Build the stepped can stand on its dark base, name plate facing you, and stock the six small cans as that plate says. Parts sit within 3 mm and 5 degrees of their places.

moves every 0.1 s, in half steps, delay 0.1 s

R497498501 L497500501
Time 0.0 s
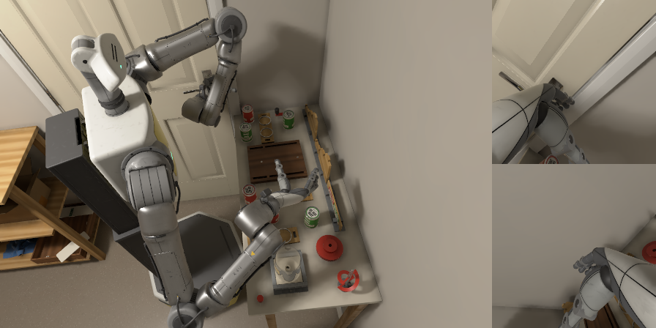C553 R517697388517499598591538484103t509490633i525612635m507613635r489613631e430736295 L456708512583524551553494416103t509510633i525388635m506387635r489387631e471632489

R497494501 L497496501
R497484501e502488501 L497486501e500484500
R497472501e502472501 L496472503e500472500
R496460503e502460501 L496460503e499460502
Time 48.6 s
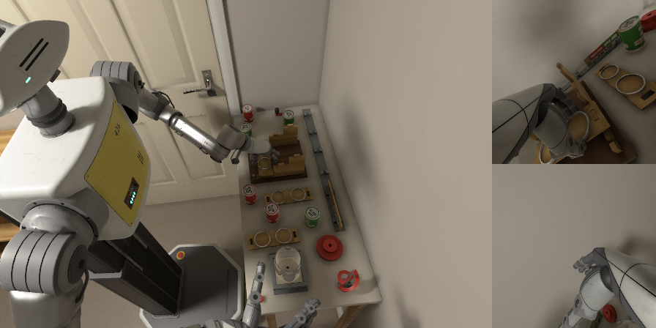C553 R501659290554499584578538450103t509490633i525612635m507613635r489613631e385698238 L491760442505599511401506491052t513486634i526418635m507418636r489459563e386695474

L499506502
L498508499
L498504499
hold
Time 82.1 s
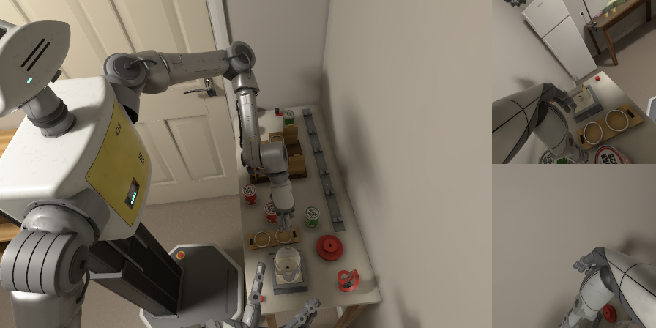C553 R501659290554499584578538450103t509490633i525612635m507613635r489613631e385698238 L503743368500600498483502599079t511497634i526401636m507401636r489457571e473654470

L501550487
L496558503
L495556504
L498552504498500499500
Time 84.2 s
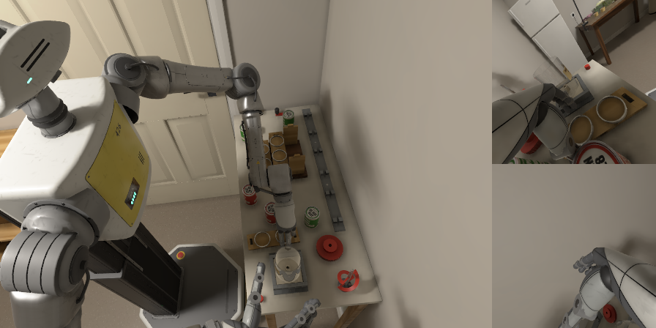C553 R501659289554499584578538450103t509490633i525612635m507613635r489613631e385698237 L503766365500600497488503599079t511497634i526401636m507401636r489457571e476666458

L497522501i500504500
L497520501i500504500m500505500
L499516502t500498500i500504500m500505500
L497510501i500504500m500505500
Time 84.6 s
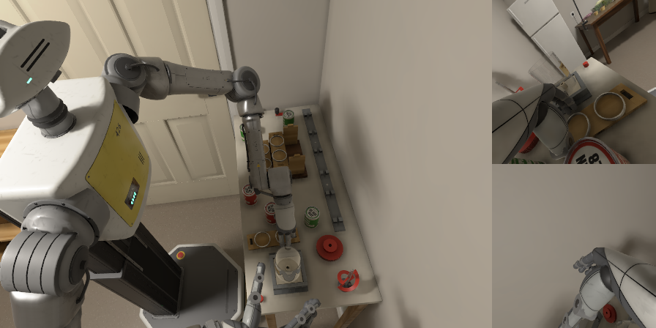C553 R501659289554499584578538450103t509490633i525612635m507613635r489613631e385698237 L503771365500600497488503599072t511495634i526407636m506408636r489457571e476668456

Li500504500m500505500
Lt500498500i500505500m500505500
Li500505500m500506500
Li500505500m500506500
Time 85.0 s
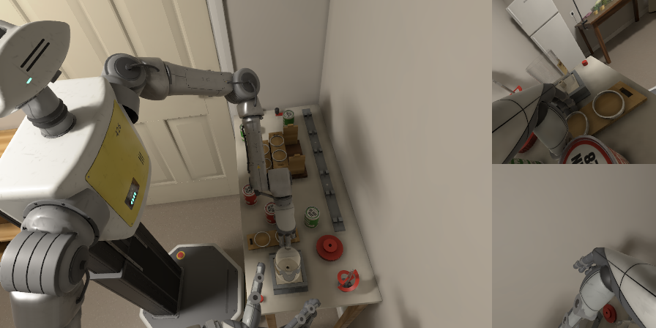C553 R501659289554499584578538450103t509490633i525612635m507613635r489613631e385698237 L503771365500600498488502599066t511494634i526411636m506413636r489457571e476668455

Lt500497500i500505500m500506500
Li500505500m500506500
Li500505500m500506500
Lt500502500i500506500m500500499
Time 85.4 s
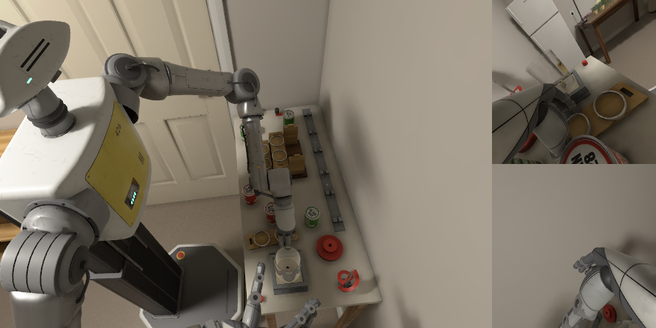C553 R501659289554499584578538450103t509490633i525612635m507613635r489613631e385698237 L503771365500600498488502599058t511493634i526418636m506420636r489457571e476668455

Lt500501500i500501500m500502499
L499498502t501489500i499504499m500506498r500499499
L499492502t502476498i499509498m500512497r500500497
L499482502t502468496i499513497m500514495r500500497
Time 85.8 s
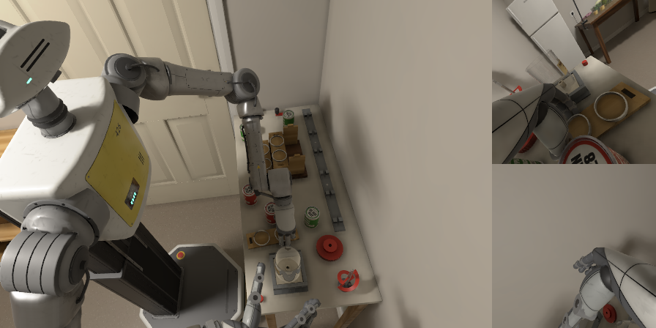C553 R501659289554499584578538450103t509490633i525612635m507613635r489613631e385698237 L503771365500600498488502599057t511495634i526421636m506422635r489457571e476668455

L497470501t502470496m500514495r500500497
L497460501t502469496i498515497m499518495r500500497
L497450501t502470496i498515497r500500497
L497444501t502469496r500500497
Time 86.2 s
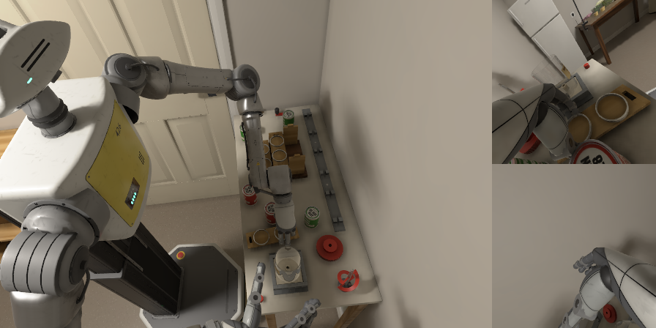C553 R501659289554499584578538450103t509490633i525612635m507613635r489613631e385698237 L503766365500600498488502599052t512491634i526423635m507422635r489456567e476666458

L497438501t502469495m500517494r500499497
L497434501t502468495i499513497r500499497
L497432501t502468495r500499497
L500432504500498500500t502468495r500499498
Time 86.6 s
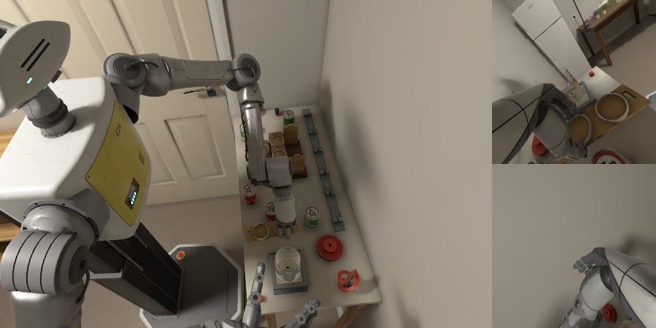C553 R501659289554499584578538450103t509490633i525612635m507613635r489613631e385698237 L503754365501600497488503599052t512492634i526423635m507423636r489456563e477659462

L505442532499486502500t502468495
L508454564499472502500t502468495r500498499
L511466584499464502500t502468495
L511474588499462502500t502468495
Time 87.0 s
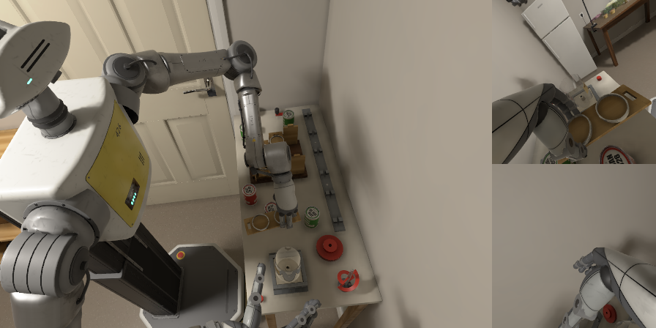C553 R501659289554499584578538450103t509490633i525612635m507613635r489613631e385698237 L505741371500600497478503598052t512491634i526423635m507423636r489454561e473653471

L513478587497462501500t502468495e434498562
L513480587499462502500t502468495e435496556
L513482587500462500500t502468495e435494551
L513482587500462500500t502468495
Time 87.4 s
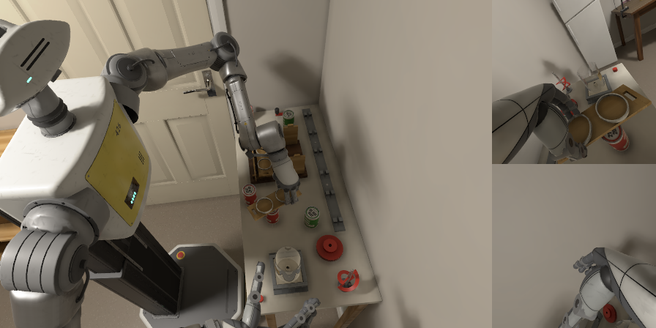C553 R501659290554499584578538450103t509490633i525612635m507613635r489613631e385698237 L508736392500600496449503586052t512491634i526423635m507423636r489453560e455652488

L512482586498462499500t502468495
L512482586497462501500t502468495
L514484586499462502500t502468495
L514482586500462500500t502468495
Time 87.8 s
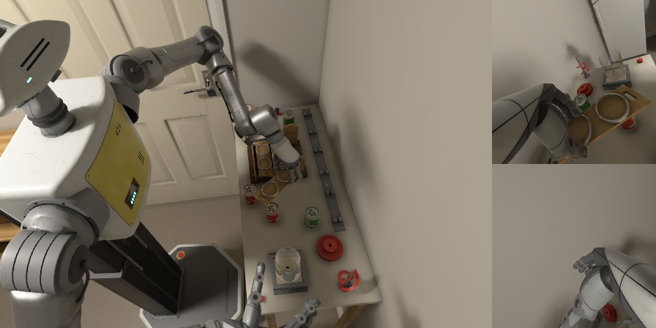C553 R501659290554499584578538450103t509490633i525612635m507613635r489613631e385698237 L511733408501600495429504571052t512491634i526423635m507423636r489453560e445651495

L513482585500462500500t502468495
L513484585500462500500t502468495
L514484586500462500500t502468495
L513484585498462499500t502468496
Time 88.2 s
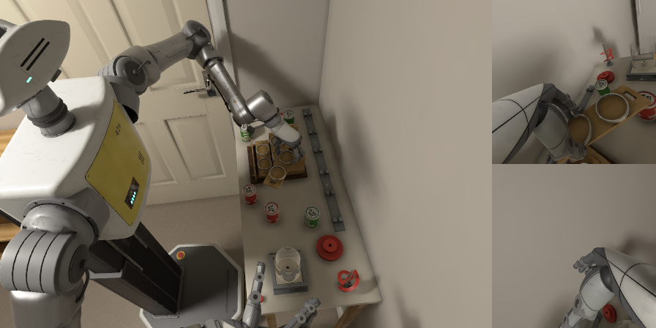C553 R501659290554499584578538450103t509490633i525612635m507613635r489613631e385698237 L514729426501600495413504548052t512491634i526423635m507423636r489453560e434648500

L512484586498462499500t502468496e467484514
L512486586501460498500t502468495e470484513
L513488585500460500500t502468495
L514490583500462500500t502468495
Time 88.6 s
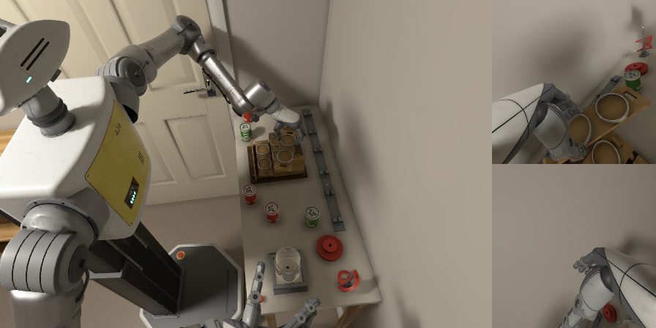C553 R501659290554499584578538450103t509490633i525612635m507613635r489613631e385698238 L518726447504600495402504518052t512491634i526423635m507423636r489453560e425644504

L513496580500464500500t502468495
L510506572501468498500t503468496
L505520544501480498500t503468496
L501532514t503468495
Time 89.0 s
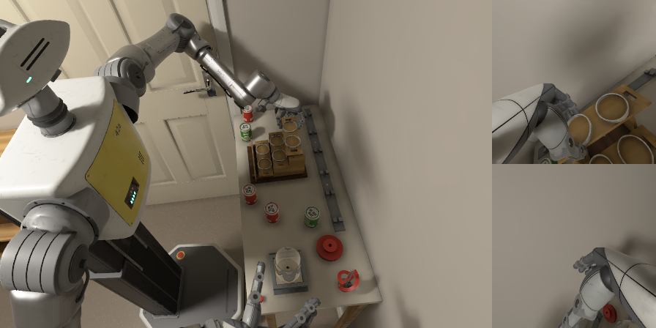C553 R501659290554499584578538450103t509490633i525612635m507613635r489613631e385698238 L520726462505600495400504495052t512491634i526423635m507423636r489453560e422644505

L498526499t503468495
L497514496t503468495
Lt503468495
Lt503468495
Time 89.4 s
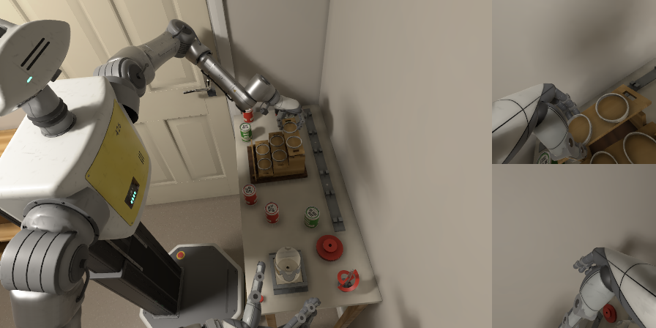C553 R501659290554499584578538450103t509490633i525612635m507613635r489613631e385698238 L521732464505600495400505492052t512491634i526423635m507423636r489453560e421649504

Lt503468495
Lt503468495
Lt503468495
Lt503468495
L499496497t503468495
L498496495t503468495m499518493
Lt503468495
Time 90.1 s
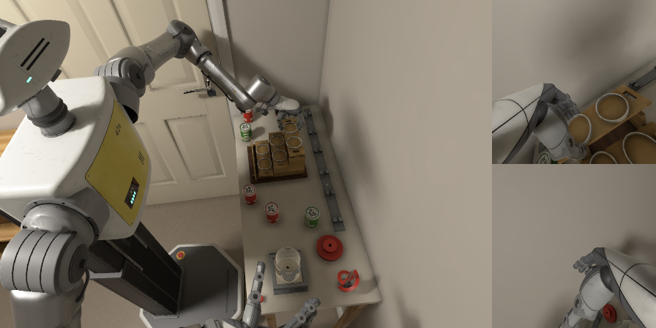C553 R501659290554499584578538450103t509490633i525612635m507613635r489613631e385698238 L521732464505600495400505492052t512491634i526423635m507423636r489453560e421649504

Lt503468495
Lt503468495
Lt503468495
Lm499514495r500503501
hold
Lr500503501
Lr500503501
Lr500503502
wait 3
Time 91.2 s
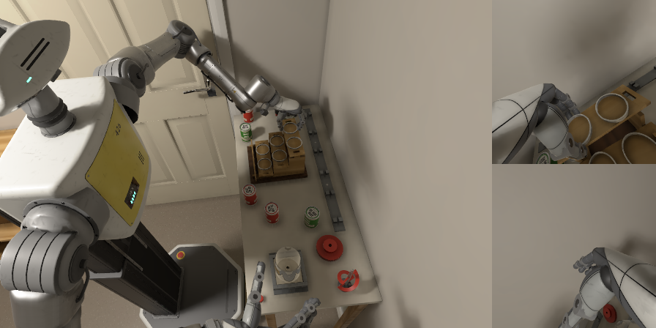C553 R501659290554499584578538450103t509490633i525612635m507613635r489613631e385698238 L521732463505600495400505492052t512491634i526423635m506423636r489459563e421649504

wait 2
L505504503497504501500
L511508504497508501500
L510510503
L502512501
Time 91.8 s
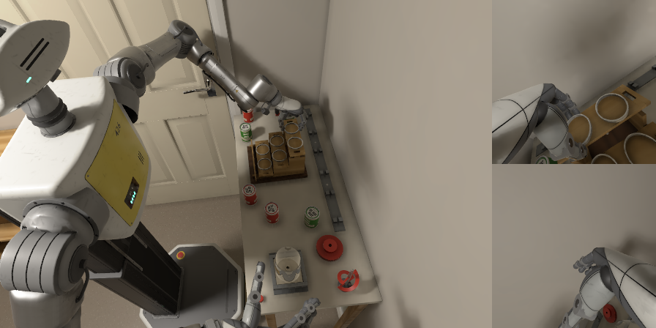C553 R501659290554499584578538450103t509490633i525612635m507613635r489613631e385698238 L523733464504600494400504496052t512491634i526423635m506423636r489459563e422649504

L498510499
L496508498
L496508498
L498508499
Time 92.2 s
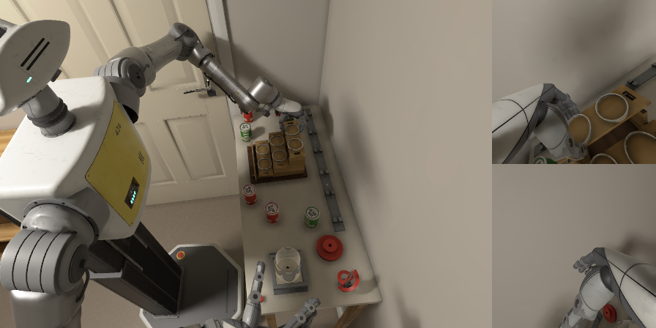C553 R501659290554499584578538450103t509490633i525612635m507613635r489613631e385698238 L523736464504600494400504496052t512491634i526423635m506423636r489459563e423651503

L498506499
L498504499
hold
hold
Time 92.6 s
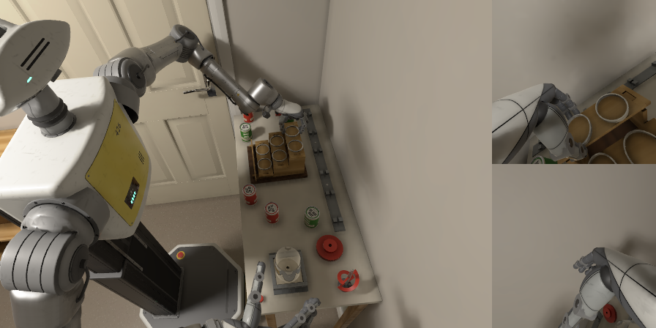C553 R501659290554499584578538450103t509490633i525612635m507613635r489613631e385698238 L523737464504600494400504496052t512491634i526423635m506423636r489459563e423652502

hold
L498502499
L498506499502500501500
L498506499
L498502499
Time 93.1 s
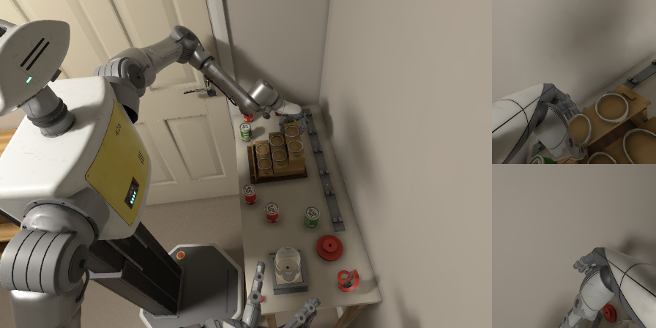C553 R501659290554499584578538450103t509490633i525612635m507613635r489613631e385698238 L523739464504600495400504496052t512491634i526423635m506423636r489459563e423653502

L496502498
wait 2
Lt504476498i499510498m500511497
L498500499t501492500i500503499m500504499
Lt500501500i500499500m500499500
L498498499
Li500499500m500499500
L496496498t500499500i500499500m500499500
L496490498t500502500i500497500m500497500
L498482499t499505500i500491500m500491500r500499502
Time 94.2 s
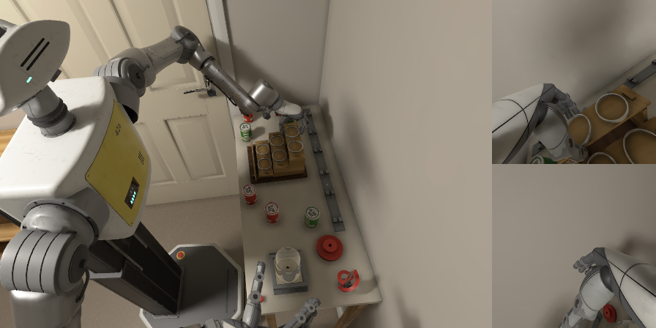C553 R501659290554499584578538450103t509490633i525612635m507613635r489613631e385698238 L523738464504600495400504496056t511494634i526421636m507421636r489459563e423653502

L500472500t499506500i499486500m500486500r500499505
L498468504t500502500r500499505
L496472516493490496500t500498500r500499505e490474510
L495480534485480494500t501496500r500498503e479486509
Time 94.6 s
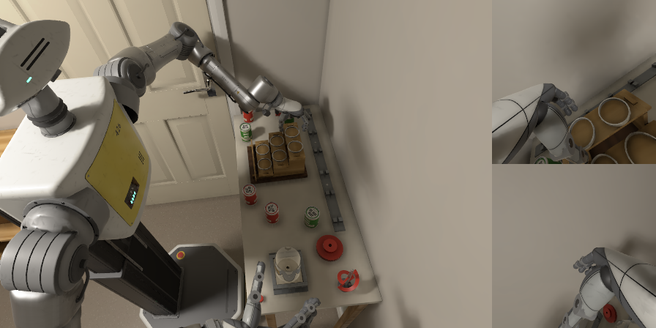C553 R501659290554499584578538450103t509490633i525612635m507613635r489613631e385698238 L523733465504600494400504495075t511498634i525407636m507407636r489458568e422648504

L494490544481474494500e469502506
L494500549481472494500t501497500r500499501
L494504547482472492500t500497500
L494506547482472490500t500497500
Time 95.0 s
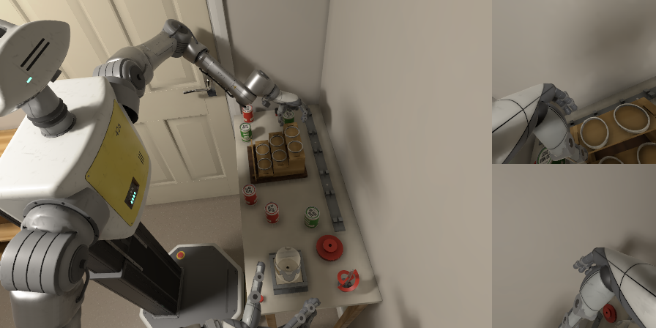C553 R501659290554499584578538450103t509490633i525612635m507613635r489613631e385698237 L522731472510598484403506478072t511495634i525407636m507406636r489456571e417648505

L494508547482472488500
L494510547482472488500
L493510546484472487500
L493510546485472485500
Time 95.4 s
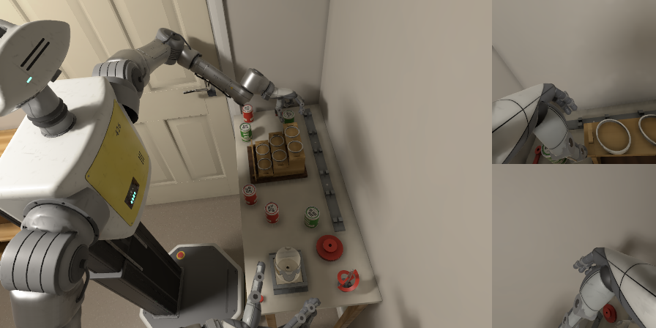C553 R501659290554499584578538450103t509490633i525612635m507613635r489613631e385698237 L522733483523593473411509455069t512492634i525407636m507406636r489456571e406658503

L493512546485472485500
L494512544486470483500
L494514544486470483500
L492518544487472482500
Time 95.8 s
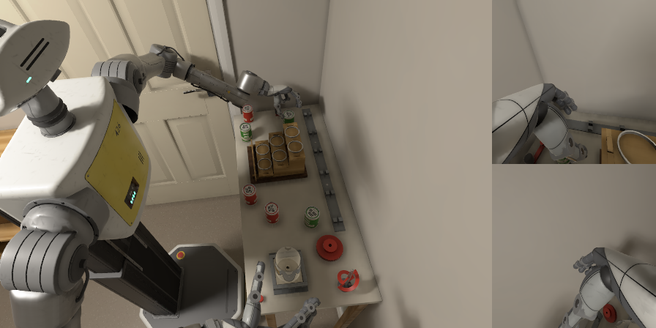C553 R501659290554499584578538450103t509490633i525612635m507613635r489613631e385698237 L522735492537588469422512439069t512492634i525407636m507406636r489456571e399668498

L492522544490472481500
L493528542492472482500
L494536536493474484500
L497542526493480487500
